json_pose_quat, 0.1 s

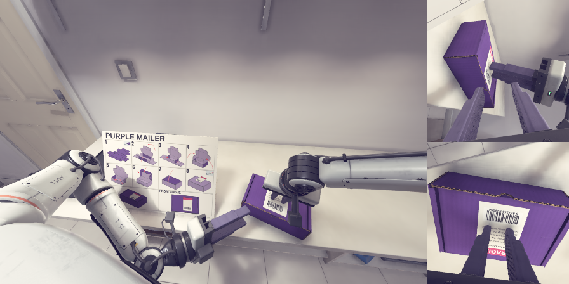R 500 -46 86, 37 0 -93, 1 100 0, 24. L 368 47 113, 80 -59 -13, 15 -2 99, 46. Base. Head 26 38. Camera 148 38 556, 71 35 -62, 44 -90 0
{"right": {"position": [0.500, -0.046, 0.086], "rotation": [0.191, 0.006, 0.982, -0.001], "gripper": 0.024}, "left": {"position": [0.368, 0.047, 0.113], "rotation": [0.600, 0.657, 0.363, 0.274], "gripper": 0.046}, "base": [0.000, 0.000, 0.000], "head": [0.454, 0.665]}

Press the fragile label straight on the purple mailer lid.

{"right": {"position": [0.480, -0.046, 0.091], "rotation": [0.189, 0.005, 0.982, -0.002]}, "left": {"position": [0.368, 0.047, 0.114], "rotation": [0.601, 0.657, 0.363, 0.274]}}
